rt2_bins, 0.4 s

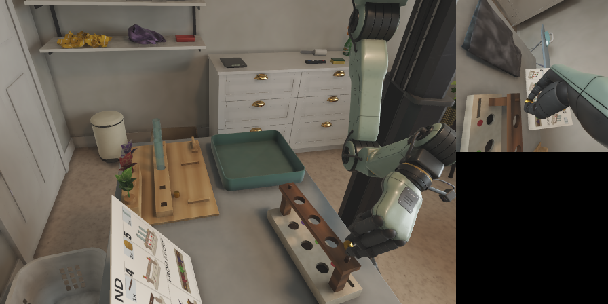R 208 563 184, 54 -10 -84, 30 95 9, 2, tips 21 42 149, 21 73 150, 8 53 79, -13 50 70. Base. Camera 459 975 671, 4 -83 -56, -100 -7 3

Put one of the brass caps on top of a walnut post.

0 125 130 128 106 89 146 255 128 128 128 128 128 128 128 128 128 128 128 128 128 128 128
